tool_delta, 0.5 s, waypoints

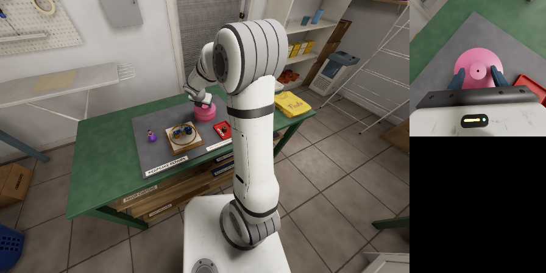R -2 501 636, 20 84 51, 93 0 -37, 60. Camera 603, 0 78 62, 100 0 0

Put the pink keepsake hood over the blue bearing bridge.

R500500510500500500500
